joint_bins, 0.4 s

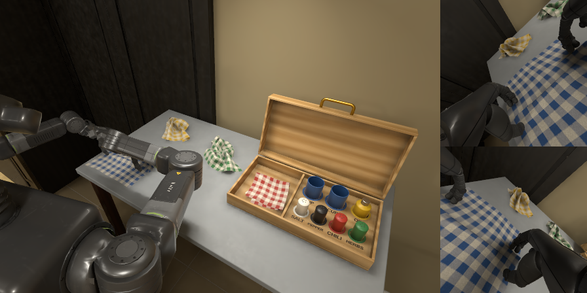R joints 81 -4 -89 75 40 -89 91, 528 111 26, 0 0 -100, 98 -19 0, 43, tips 15 18 125, 23 76 126, 6 76 125, -9 40 66, -21 39 60. L joints 67 55 -68 84 72 -52 6, 586 312 18, 0 0 -100, -93 37 0, 42, tips 15 -18 124, 24 -75 125, 6 -75 125, -10 -40 66, -21 -39 60. Torso joints 277. Base. Camera -118 -426 724, 75 24 -62, 29 -96 -1

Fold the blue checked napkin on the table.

123 128 126 125 124 135 127 114 128 128 128 128 128 128 128 128 128 127 128 128 128 128 128 126 127 128 126 127 131 127 112 128 128 128 128 128 128 128 128 128 128 128 128 128 128 128 128 128 128 128
